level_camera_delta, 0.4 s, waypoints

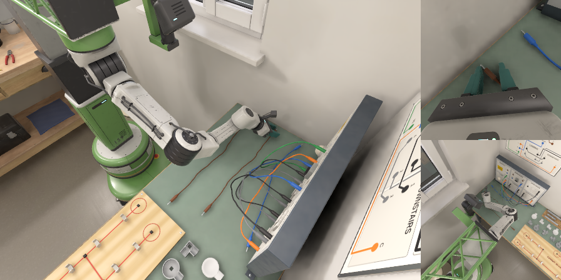R 292 810 628, 75 64 16, 21 0 -98, 36. Base. Camera 1691, -2 81 58, 100 2 0

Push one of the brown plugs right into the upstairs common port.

R500503500500500500464 B500500500
